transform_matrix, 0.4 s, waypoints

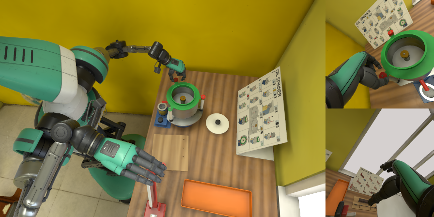R 452 -221 571, 49 -9 -87, 85 -15 50, 96, tips 15 -12 123, 21 106 124, 4 106 125, -13 107 122, -28 104 102. L 433 341 231, 0 0 -100, -99 -11 0, 20, tips 22 -20 125, 15 -68 125, 6 -43 74, -10 -40 66, -21 -39 59. Base. Camera 574 -343 1129, -18 47 -86, 97 22 -8
right matrix: 0.173 0.853 0.492 0.452 0.985 -0.149 -0.088 -0.221 -0.002 0.500 -0.866 0.571; gripper: 0.096; thumb: 0.015 -0.012 0.123; index: 0.021 0.106 0.124; middle: 0.004 0.106 0.125; ring: -0.013 0.107 0.122; little: -0.028 0.104 0.102
left matrix: 0.110 -0.994 0.002 0.433 -0.994 -0.110 -0.003 0.341 0.004 -0.001 -1.000 0.231; gripper: 0.020; thumb: 0.022 -0.020 0.125; index: 0.015 -0.068 0.125; middle: 0.006 -0.043 0.074; ring: -0.010 -0.040 0.066; little: -0.021 -0.039 0.059
base: 0.000 0.000 0.000

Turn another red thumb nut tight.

right matrix: 0.174 0.853 0.492 0.452 0.985 -0.149 -0.090 -0.219 -0.003 0.500 -0.866 0.571
left matrix: 0.112 -0.994 0.004 0.408 -0.994 -0.112 0.000 0.347 0.000 -0.005 -1.000 0.230; gripper: 0.014; thumb: 0.014 -0.026 0.124
base: 0.000 0.000 0.001
